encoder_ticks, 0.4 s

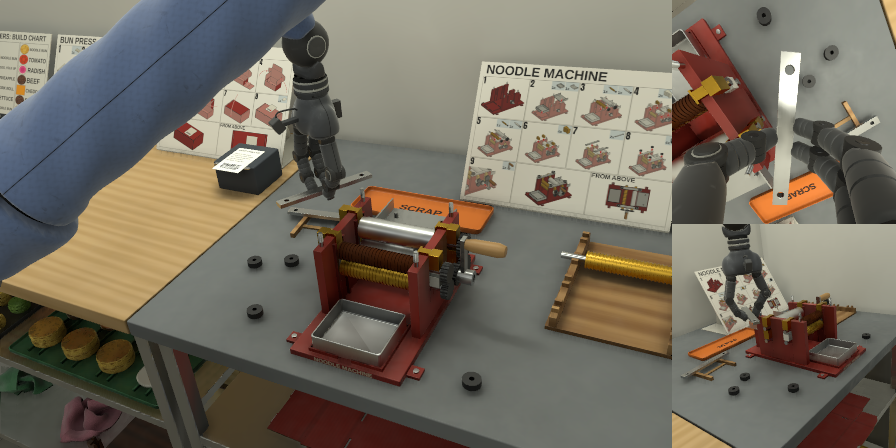R joints -13 122 -1 110 -64 24 95, 580 -663 181, -1 0 -100, 91 41 -1, 14, tips 0 -18 176, 15 19 177, -15 18 178. Torso joints 661. Base. Camera -506 -666 760, 85 -1 -52, -7 -99 -11
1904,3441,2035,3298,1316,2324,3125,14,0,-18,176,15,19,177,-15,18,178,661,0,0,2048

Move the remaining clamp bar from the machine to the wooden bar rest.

1743,3464,2132,3238,1378,2312,3494,0,0,2,167,15,2,171,-15,2,171,660,0,0,2048
